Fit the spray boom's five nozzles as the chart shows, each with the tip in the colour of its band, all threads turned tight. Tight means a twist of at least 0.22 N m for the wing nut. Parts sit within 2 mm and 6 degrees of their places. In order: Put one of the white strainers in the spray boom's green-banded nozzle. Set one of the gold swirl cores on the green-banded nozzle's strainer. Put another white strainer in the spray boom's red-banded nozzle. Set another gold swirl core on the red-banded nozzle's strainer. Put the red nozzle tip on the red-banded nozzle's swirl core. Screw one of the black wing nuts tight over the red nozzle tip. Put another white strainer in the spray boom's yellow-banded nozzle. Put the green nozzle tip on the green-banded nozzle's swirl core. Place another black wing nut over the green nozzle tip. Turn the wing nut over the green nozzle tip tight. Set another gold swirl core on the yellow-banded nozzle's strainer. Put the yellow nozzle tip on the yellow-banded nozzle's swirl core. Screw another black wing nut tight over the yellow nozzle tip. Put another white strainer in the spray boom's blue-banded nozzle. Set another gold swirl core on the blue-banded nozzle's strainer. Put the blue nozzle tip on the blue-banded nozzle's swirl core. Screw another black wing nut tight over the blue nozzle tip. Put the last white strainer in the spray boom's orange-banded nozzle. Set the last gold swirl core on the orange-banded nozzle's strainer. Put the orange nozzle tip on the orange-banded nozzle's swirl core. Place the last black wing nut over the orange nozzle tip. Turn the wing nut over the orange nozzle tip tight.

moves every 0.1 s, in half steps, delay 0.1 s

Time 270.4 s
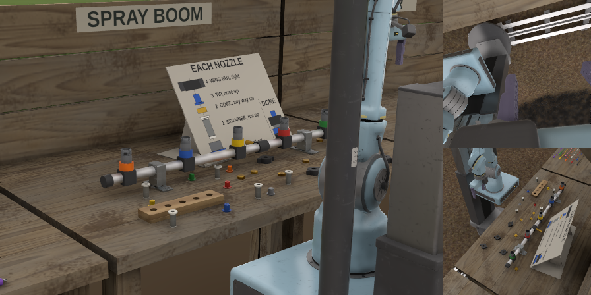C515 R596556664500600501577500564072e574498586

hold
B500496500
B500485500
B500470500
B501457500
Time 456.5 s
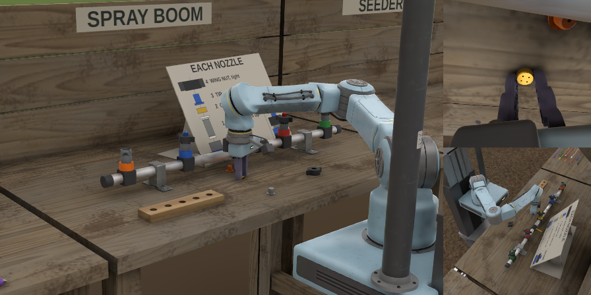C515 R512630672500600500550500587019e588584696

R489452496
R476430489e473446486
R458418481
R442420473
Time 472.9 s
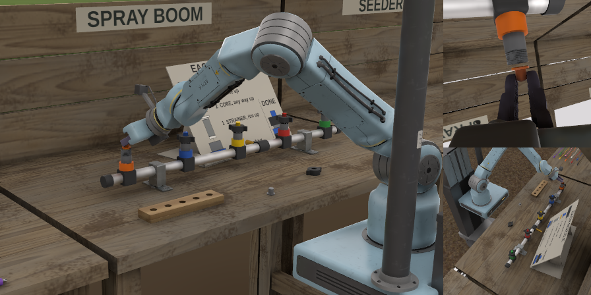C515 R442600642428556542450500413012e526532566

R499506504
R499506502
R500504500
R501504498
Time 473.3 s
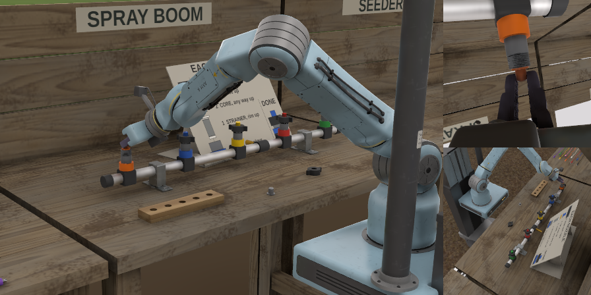C515 R442601643428556542450500413012e525533566

R498504499
R498504499
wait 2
R500500500
hold
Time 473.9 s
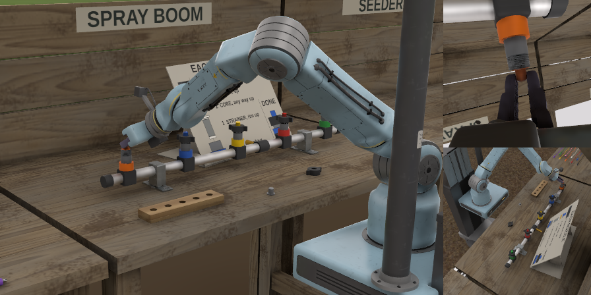C515 R442601643428555542450500413012e524533566

hold
hold
R500500500500500500510
R500500500500500500507
hold
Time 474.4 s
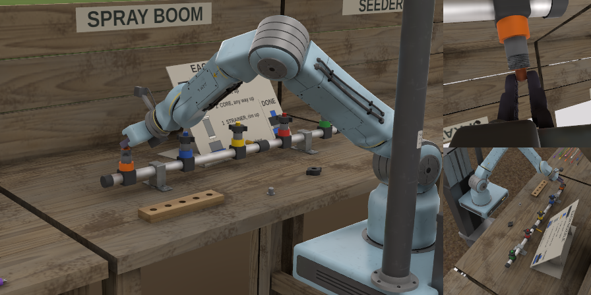C515 R442601643428556542450500413015e524533566

hold
hold
R499500502
R501496503
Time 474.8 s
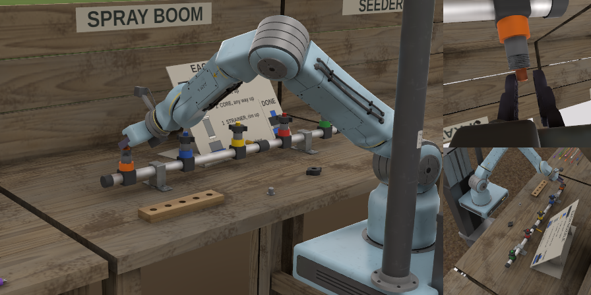C515 R442601643428556542450500413019e524533566

R501482503
R513470505498498499524
R535472514497494497500
R558480527496486492500
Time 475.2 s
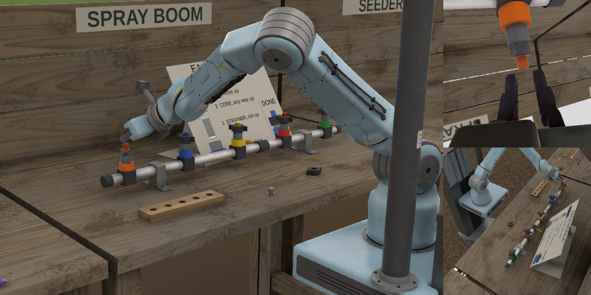C515 R444597643428556540451500413021e527530568

R578494536495474485500
R595504542492464480500
R601510544491458478500
R602514542492454474500e543460594
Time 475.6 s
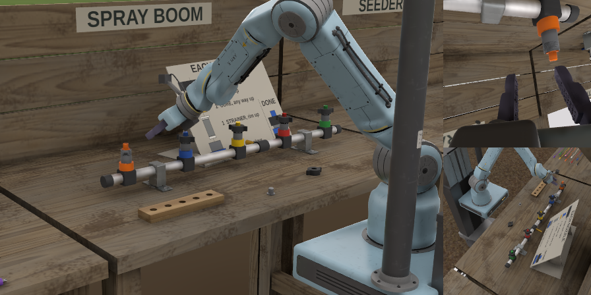C515 R462596651428565523471501404043e536517582

R602518540495452473500e531476581
R604520541497450471500e523486574
R606520543500448470500
R607522544503446467500
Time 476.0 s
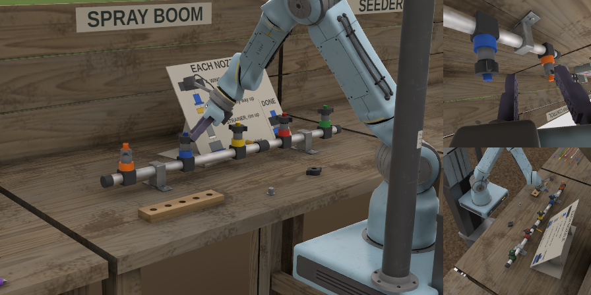C515 R484599660438579496507501400043e544511601

R606522542507446468500
R606524542509446469500
R608526542512444470500
R608526542514444471500
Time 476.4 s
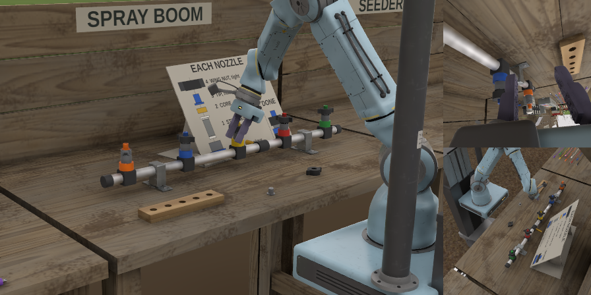C515 R507604668462591481546501411043e547510613

R607526540517446474500
R607528540519448477500e503502522
R607530540520450479500
R607534540521450482500
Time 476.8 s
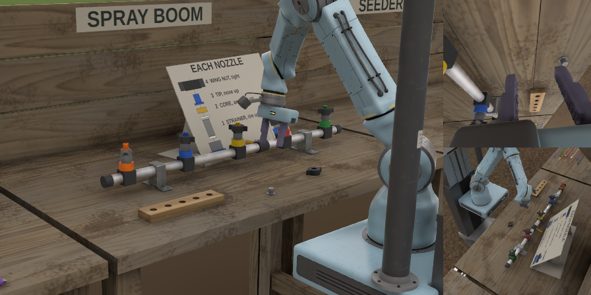C515 R530609676485598483577501436043e549511620

R605534539522454485500
R596536536521460488500
R579538528516468491500
R560538521511478493500
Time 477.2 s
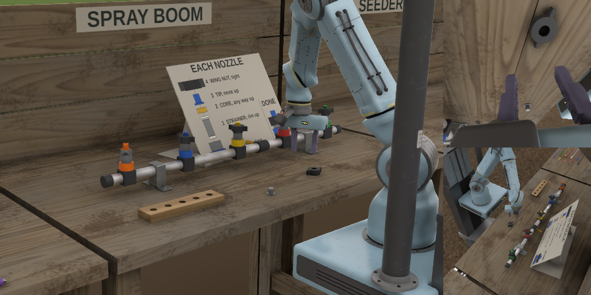C515 R551617684498600496593501464043e553510625

R533532514505490498500
R516524508
hold
hold
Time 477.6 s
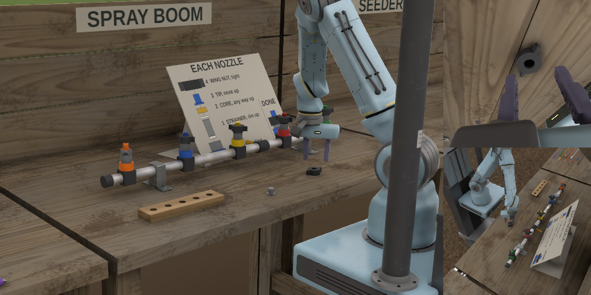C515 R558623687500600499595500470043e554512631

hold
hold
R497520501
R495538502
R497538501
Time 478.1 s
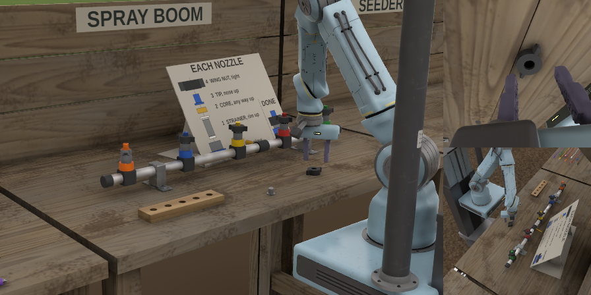C515 R557623687500600500595500470043e553513632

R500528500
R503520499
R503514499
R505506498
